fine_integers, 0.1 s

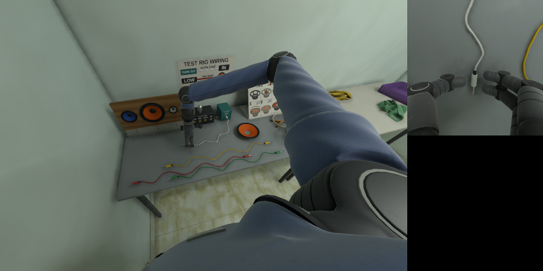R 717 -202 27, 0 4 -100, -94 33 1, 29, tips 0 -26 159, 15 24 160, -15 25 160. Base. Head -25 48. Camera 129 -39 763, 61 -28 -74, -42 -91 0
71685,-20233,2731,-17977,25468,518,2853,0,-2644,15887,1517,2431,15996,-1517,2487,16017,0,0,0,-4311,8310

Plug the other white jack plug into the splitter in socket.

71777,-20097,1667,-18615,24936,547,2848,0,-2636,15889,1517,2465,15998,-1517,2522,16042,2,-3,-3,-4285,8308
